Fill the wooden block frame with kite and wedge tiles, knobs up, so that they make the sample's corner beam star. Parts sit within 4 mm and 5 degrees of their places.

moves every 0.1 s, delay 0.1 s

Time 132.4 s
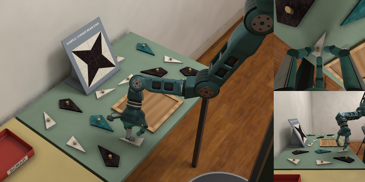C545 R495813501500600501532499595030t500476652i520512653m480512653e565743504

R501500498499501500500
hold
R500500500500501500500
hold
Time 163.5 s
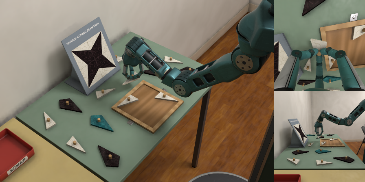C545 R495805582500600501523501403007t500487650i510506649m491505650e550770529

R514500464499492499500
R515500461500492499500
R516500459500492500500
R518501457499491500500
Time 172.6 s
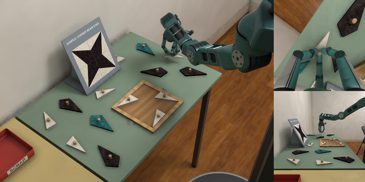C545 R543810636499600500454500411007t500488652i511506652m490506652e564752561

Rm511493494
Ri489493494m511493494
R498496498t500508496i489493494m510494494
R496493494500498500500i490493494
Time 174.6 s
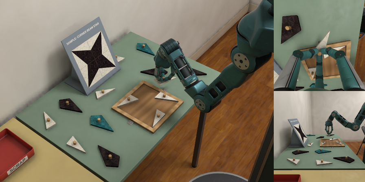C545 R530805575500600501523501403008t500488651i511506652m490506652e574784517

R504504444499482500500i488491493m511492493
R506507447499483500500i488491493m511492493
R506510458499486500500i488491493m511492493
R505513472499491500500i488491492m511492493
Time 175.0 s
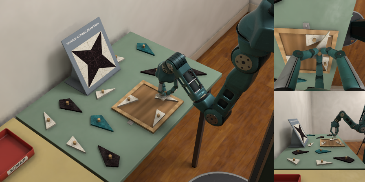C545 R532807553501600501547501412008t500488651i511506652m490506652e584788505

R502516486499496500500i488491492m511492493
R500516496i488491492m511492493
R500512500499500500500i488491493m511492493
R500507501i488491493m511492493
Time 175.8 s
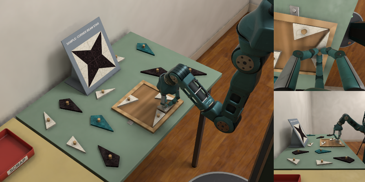C545 R533814548501600500552500414008t500488651i511506652m490506652e589789501

Rt500509496i488491493m511492494
Ri488491492m511492493
Ri489491492m511492493
R500502500500499500500i489491493m511492493
R500503500i489491494m510492494
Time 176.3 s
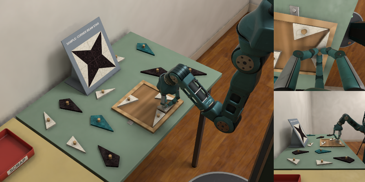C545 R533814548501600500552500414008t500488652i511506652m490506652e590789501

R500504500i490491494m510492494
R500505500i490491493m510492494
R500507500t500508496i490491493m509493494
R501507500i490491493m509493494
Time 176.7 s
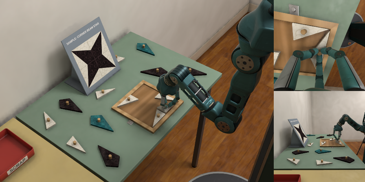C545 R533816548501600500552500415008t500488652i511506652m490506652e591789501

R501505499i491492494m509493494
R502503497i491492494m509493494
Ri491491494m509493495
Ri490491493m509493494
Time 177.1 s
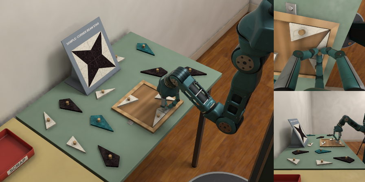C545 R533818547500600500552500415008t500488652i511506652m490506652e592789500

Ri490491493m509493494
Ri490491493m509492494
Rt500506497i493493495m507494496
Rt500502499i497498499m502498499
Rt500499500i501500500m499500500
Rt500499500i501501500m499501500
Rt500498500i502501500m498501500
Rt500498500i502501500m498501500
Rt500494500i505503500m494503500
Rt500489500i509505500m490506500
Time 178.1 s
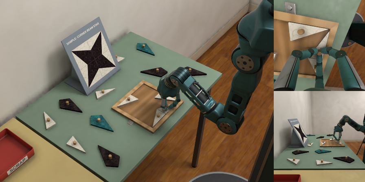C545 R534818547500600500552500415013t500485652i513508652m488507652e592789500

R500501500t500490501i510506501m489506501
Rt500496501i509505501m490506501
R500499500i507504501m493504501
R500490500t500501500
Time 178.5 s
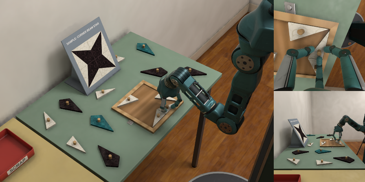C545 R534818547501600500552500415033t500475653i522512652m478513652e592789500

R500479501i501501501m497502501
R504477509500503500500i497498501m502499501
R508482519500507500500i496498500m504498500
R513489532500512500500
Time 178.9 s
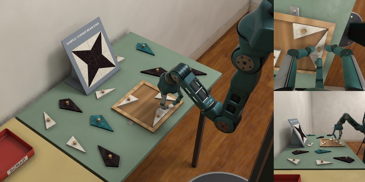C545 R534811548500600500551500414037t500476653i524514653m475515653e589789502

R516492543501516500500m503498500
R517496548500518500500i499499500
R517499548500518500500
R517501548501517499500
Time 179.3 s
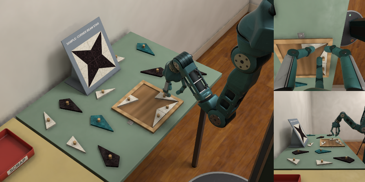C545 R541808567500600499529499404032t500476652i521512653m479512653e583787511

R517501548501517499500
R517500548501518500500
R518500548501518500500
R521501546501517500500
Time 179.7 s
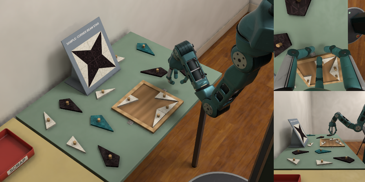C545 R548808586500600500505500400031t500476652i521512653m479512653e579784523

R524501545501517500500
R526503543501518500500
R528505540501517500500
R525507531501514500500
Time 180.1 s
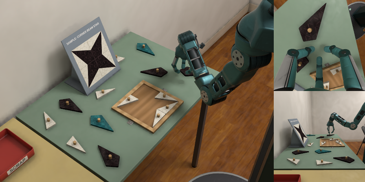C545 R558809605500600500480499402031t500476652i521512653m479512653e579779535

R520508522501510500500
R513508512501506499500
R507506506501503499500
R502504502
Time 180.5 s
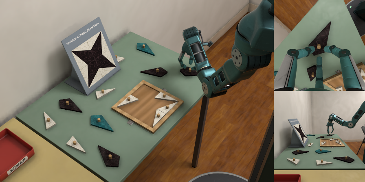C545 R565812613500600500468500405031t500476653i521512653m479512653e580778538

hold
R500501500
hold
R500500500
hold
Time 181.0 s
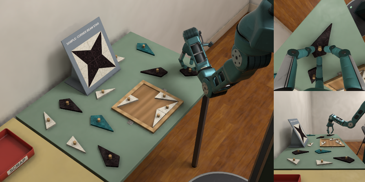C545 R566813614500600501467501406031t500476653i521512653m479512653e580778538

R500501500t500503500i497498500m503498500
R501508500t500508500i492496500m508495500
R501516500i494497500m506497500
R501516499499500500500t500507498i491495496m509495496
R501510499t500502500i498499500m503499500
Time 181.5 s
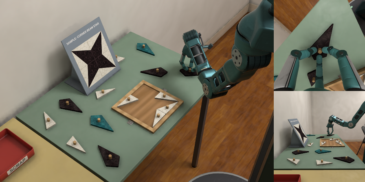C545 R566817614500600500467500406017t500483652i515509653m485508653e581778537

R500504500t500501499i498499499m502499499
Rt500509496i489494494m511494494
Rt500518490i478487485m522487485
Rt500520489i475486482m525486482
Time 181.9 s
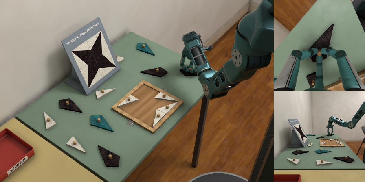C545 R566819614500600500467500406008t500487651i510506650m490506651e581778537

hold
R500498500i478487484m523487483
R500492500t500518490m522487484
R500485500i479488485
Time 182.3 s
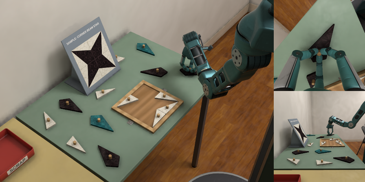C545 R566818614500600500467500406007t500488651i510506650m490506650e581778537

R500478500
R500476500t500517490i479488486m521488485
R500483500
Ri480488486
